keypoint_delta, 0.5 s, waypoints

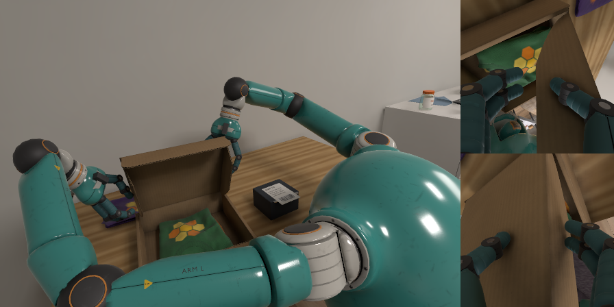R -69 342 711, -32 90 -29, 95 29 -15, 66, tips 0 -42 145, 12 41 147, -12 42 147. L -296 356 567, 37 79 48, -10 -48 87, 32, tips 0 24 145, 12 -25 146, -12 -25 146. Base. Camera 1362, -3 39 92, 100 9 0

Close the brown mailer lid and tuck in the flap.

R495503492508505497501499499t500500500i500500500m500496500 L498511496514493499501502493t500502500i500500500m500500500 B500500500
